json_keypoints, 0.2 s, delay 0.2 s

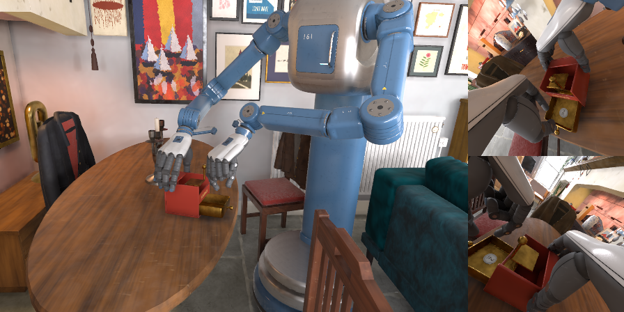R 702 -226 104, 16 10 -98, 85 49 19, 127, tips 21 -8 177, 29 145 178, 6 137 179, -18 136 172, -39 138 151. L 611 -77 118, 0 6 -100, -97 22 2, 13, tips 22 -43 175, 22 -93 177, 9 -62 104, -14 -57 93, -30 -55 84. Camera 1367 704 583, -69 -66 -31, -70 71 3
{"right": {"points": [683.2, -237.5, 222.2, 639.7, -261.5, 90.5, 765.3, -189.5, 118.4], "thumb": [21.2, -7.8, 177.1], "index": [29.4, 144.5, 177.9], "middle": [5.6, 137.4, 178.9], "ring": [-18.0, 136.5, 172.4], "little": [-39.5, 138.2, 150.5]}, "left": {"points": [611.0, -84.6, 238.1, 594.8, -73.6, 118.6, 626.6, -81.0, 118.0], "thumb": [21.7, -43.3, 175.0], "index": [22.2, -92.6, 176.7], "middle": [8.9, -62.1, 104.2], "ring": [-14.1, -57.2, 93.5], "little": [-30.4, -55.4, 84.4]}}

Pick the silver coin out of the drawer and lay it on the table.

{"right": {"points": [684.6, -236.4, 221.5, 643.8, -259.5, 91.4, 761.2, -192.0, 115.2], "thumb": [22.2, 11.2, 181.1], "index": [29.3, 131.0, 181.8], "middle": [6.0, 124.9, 178.5], "ring": [-18.1, 137.5, 172.4], "little": [-39.5, 138.4, 150.6]}, "left": {"points": [628.1, -84.4, 218.8, 608.1, -95.4, 99.4, 646.9, -96.3, 99.3], "thumb": [21.6, -38.5, 177.0], "index": [20.8, -95.2, 177.8], "middle": [8.9, -62.0, 105.2], "ring": [-14.3, -57.5, 94.2], "little": [-30.0, -55.8, 84.3]}}
